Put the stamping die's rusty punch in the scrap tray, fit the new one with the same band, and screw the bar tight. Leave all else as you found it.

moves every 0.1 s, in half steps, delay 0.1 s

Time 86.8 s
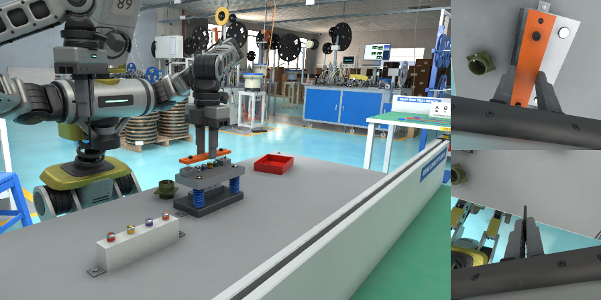C513 R431524421500600500483500402005e366498406 L489553459500600500575500433030e502488529

L487496573e513480564
L482504585e514482571
L481522587e517494570
L484544581e518508560
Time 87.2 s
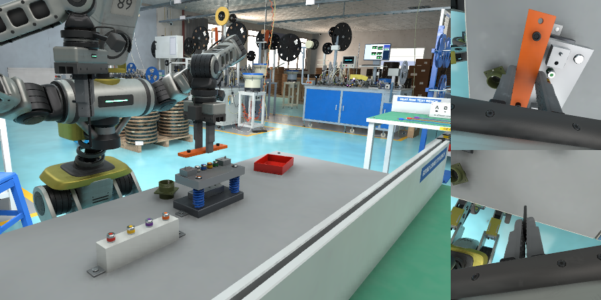C513 R431523421500600500483500402005e366498406 L487553471500600500575500433030e505485542

L489566570e518520543
L490582557e519526527
L491586543e517530510
L492580533e514528499
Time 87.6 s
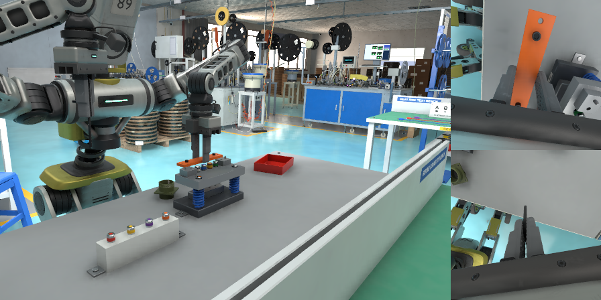C513 R431524421500600500483500402005e366498406 L484567489500600500575500433030e510488552

L496564519e511524493
L499546506e509520489
L500528500e504512489
L500514500e501506494
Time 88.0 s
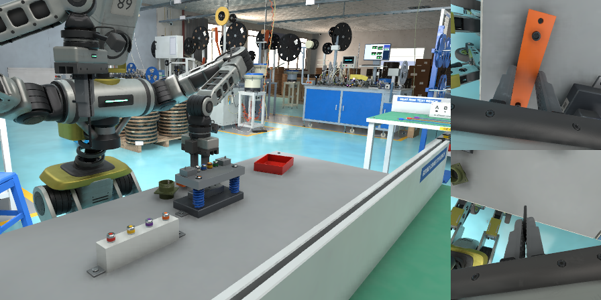C513 R431523421500600500483500402005e366498406 L483581493500600500575500433030e512494551

R500500500 L500504500e501502498
hold
hold
hold
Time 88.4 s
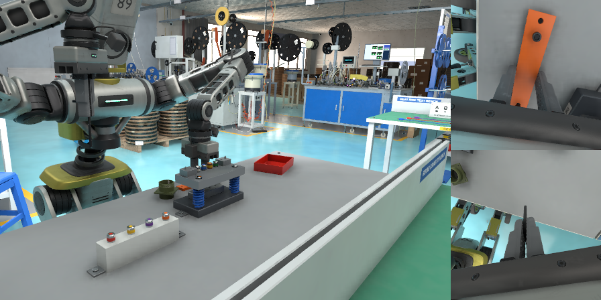C513 R431523421500600500483500402005e366498406 L483583493500600500575500433030e513495550

L500500500500500500520
hold
hold
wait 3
L500490500
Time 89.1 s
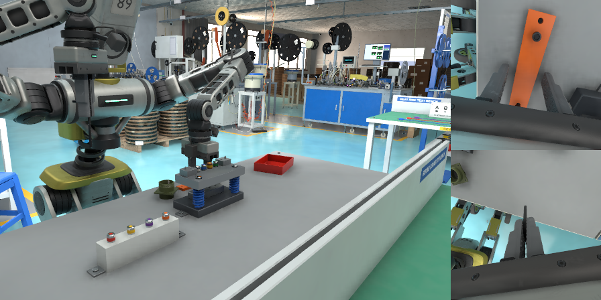C513 R431523421500600500483500402005e366498406 L483583493500600500575500433050e513495550

L501476498
L502452492
L503432483500500500482
L506418471e482466503
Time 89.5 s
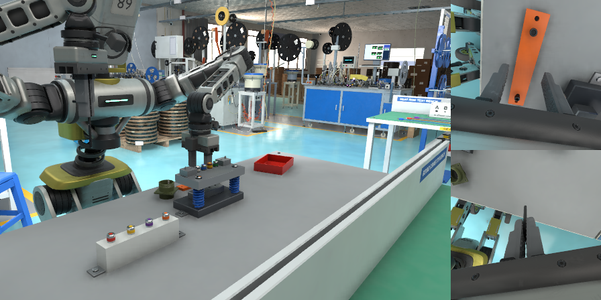C513 R431523421500600500483500402005e366498406 L483576492500600500575500433050e512493551

L507412460e479464492
L509414450
L510424441
L513446427
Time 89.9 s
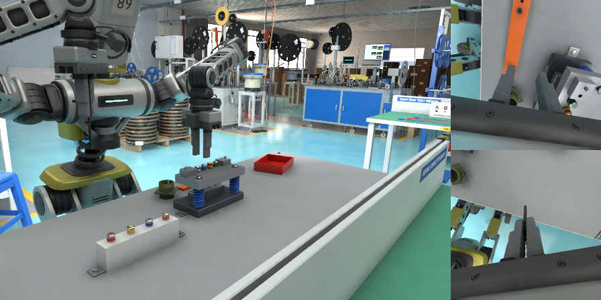C513 R431523421500600500483500402005e367498406 L485560485500600500575500433032e508486550

L516468414
L519486409
L517494412
L514498434
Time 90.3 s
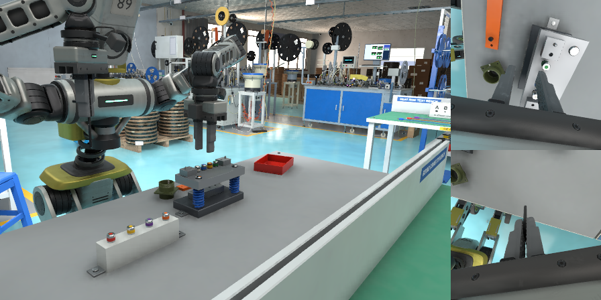C513 R431523421500600500483500402005e367498406 L488551465500600501575501433032e504486536

L509498457
L505498480
L501500494
hold
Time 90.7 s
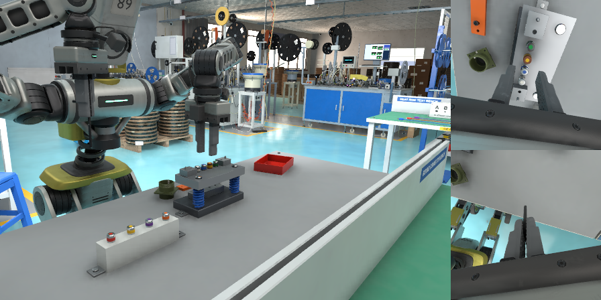C513 R431523421500600500483500402005e367498406 L490551457500600500575500433032e501488528

hold
L504510505e500496504
L508522507
L508534510
L508540510
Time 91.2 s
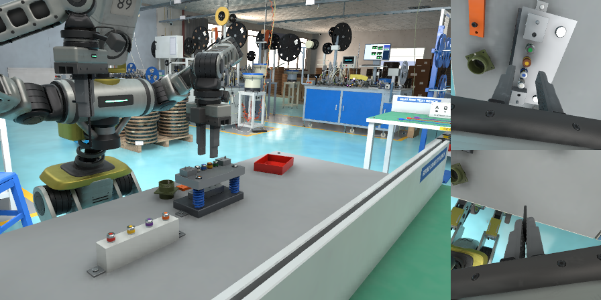C513 R431523421500600500483500402005e367498406 L490553458500600500575500433032e502488528

L505534508
L502522504
hold
hold
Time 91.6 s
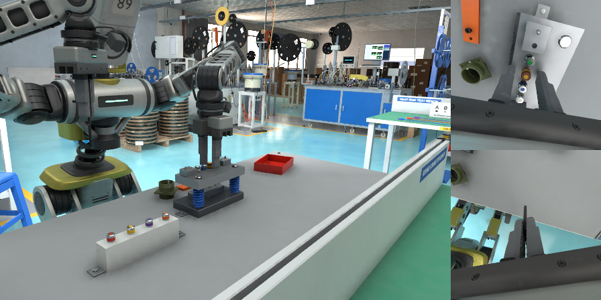C513 R431523421500600500483500402005e367498406 L491560459500600500575500433032e504490529

hold
L500500500500498500468
hold
hold
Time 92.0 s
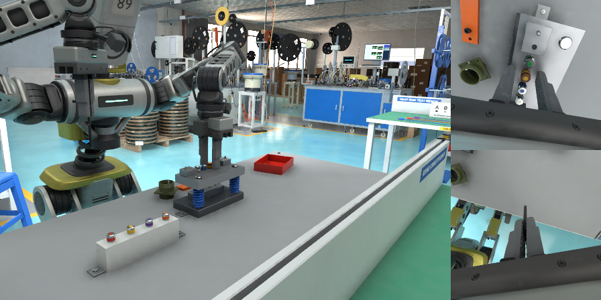C513 R431523421500600500483500402005e367498406 L492560459500600500575500434016e504491529

hold
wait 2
L498492499
L498480499
L500462500
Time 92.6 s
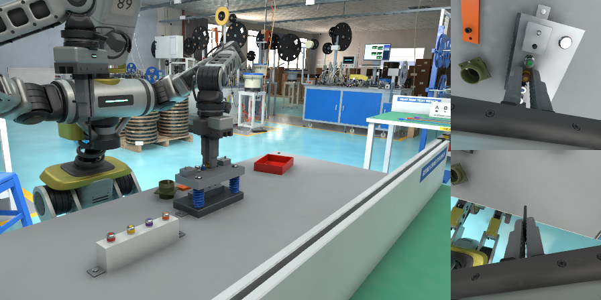C513 R431523421500600500483500402005e367498406 L491559459500600500575500434013e504490529

L500448500
L500438500
L502436504
L510442522495492497500
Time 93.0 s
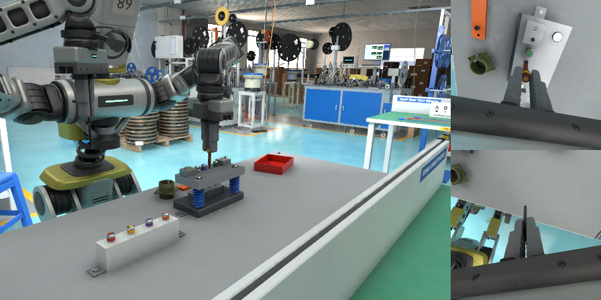C513 R431523421500600500483500402005e367498406 L492548459500600500575500434013e502487530

L519454546490482494500e505468566
L531472574483472493500e514472601
L539490595480466491500e519484630
L544500607476462490500e518502646
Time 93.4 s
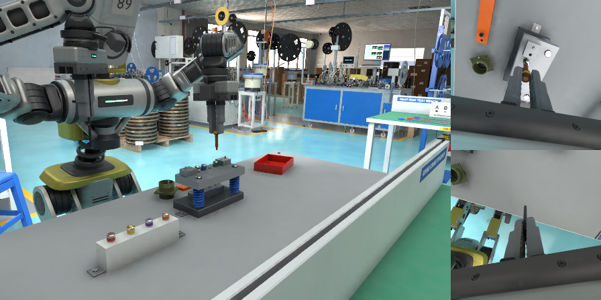C513 R431523421500600500483500402005e367498406 L496540471505599491584491447013e503481543

L544502607475460492500e511518651
L544506607474460494500e503536648
L544512607474462496500e499564648
L544516607472462497500e493600645
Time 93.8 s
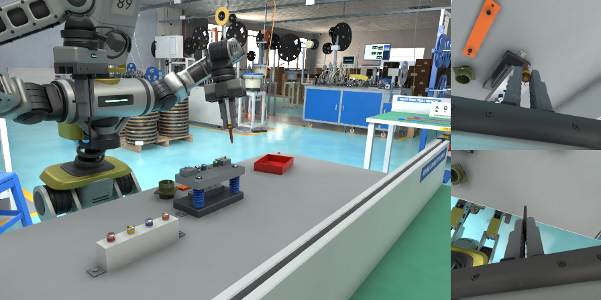C513 R431523421500600500483500402005e366498406 L506541494516595475595478476013e506485575

L544518607472462497500e480624639
L543516604470464499500
L542516602471466502500
L543518604470466503500
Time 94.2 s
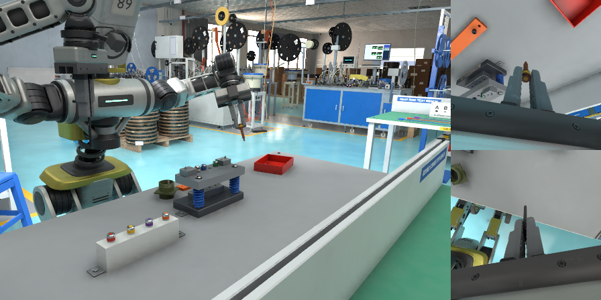C513 R431523421500600500483500402005e366498406 L515544516526588459597475507013e502510605

L545518608468466502500e405662567
L546518611467466504500e392650545
L545518613466468506500e389632523
L544516607465470507500e400612504
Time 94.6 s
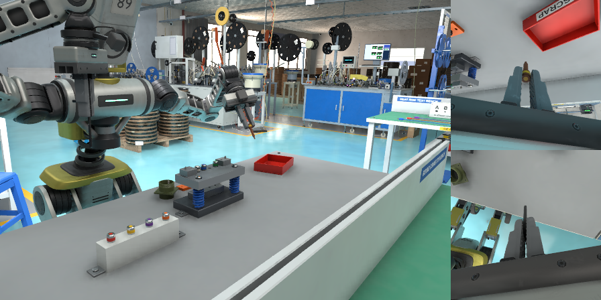C513 R431523421500600500483500402005e366498406 L524548538535577446592484536013e483544620

L541516603467472508500e416584492
L533512582475478506500e442556489
L523508555484486504500
L512504528492494502500
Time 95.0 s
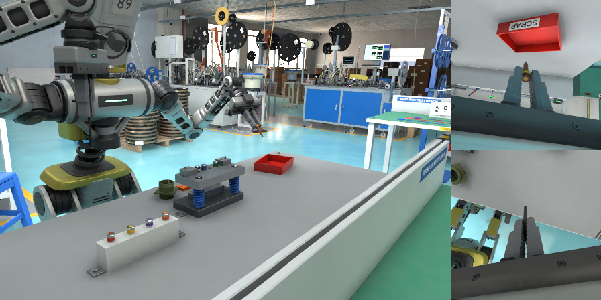C513 R431523421500600500483500402005e367498406 L531550557542566437584498554013e465564619

hold
hold
hold
L508510491
L516524477
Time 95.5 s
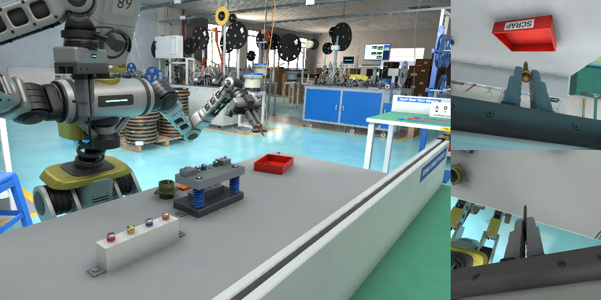C513 R431523421500600500483500402005e366498406 L532551559542565436583500555013e463565619

L530544457
L540560445e510480511
L541568443e513482510
L535566449e519492500
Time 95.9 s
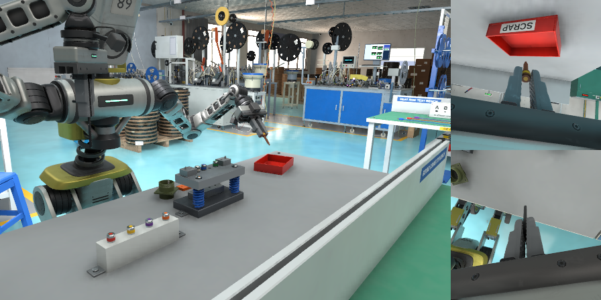C513 R431523421500600500483500402005e366498406 L538559551542565436583500555013e465563620

L525558461e515502495
L515548474
L508532486
L506518494e500492504
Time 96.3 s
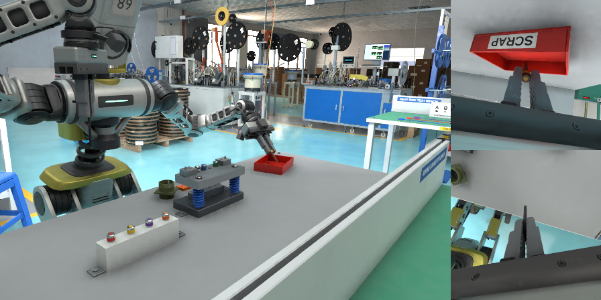C513 R431524421500600500483500402005e367498406 L544572542542565436583500555013e468562619

L501508498e499490506
hold
hold
hold
